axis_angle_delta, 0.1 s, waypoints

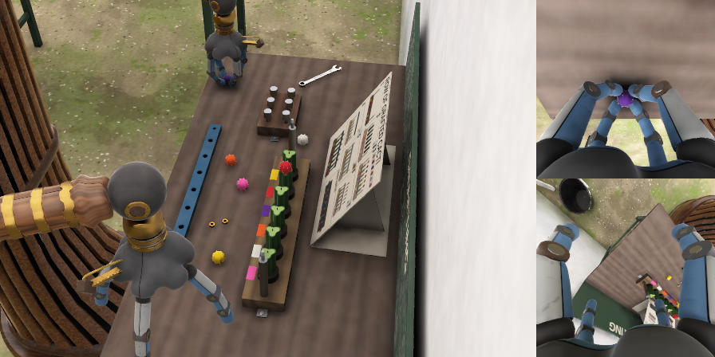R 558 -593 381, 0 0 -100, 0 100 0, 195, tips 0 -110 179, 109 0 179, 0 109 179, -109 0 179. L 407 528 20, 0 0 -100, 71 -71 0, 25, tips 0 21 179, 22 0 179, 0 -24 179, -23 0 179. Base. Camera 858 -1196 1328, -13 69 -71, 99 17 -2

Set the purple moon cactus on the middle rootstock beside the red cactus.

right position: 0.0 0.0 0.0; rotation: -0.19 -0.98 -0.02 0.1
left position: 0.4 -1.0 1.8; rotation: -0.67 0.38 0.63 0.2; gripper: 1.1; thumb: 0.0 -0.5 -0.3; index: -0.7 0.0 -0.3; middle: 0.0 0.8 -0.4; ring: 0.6 0.0 -0.3
base: 0.0 0.0 0.0
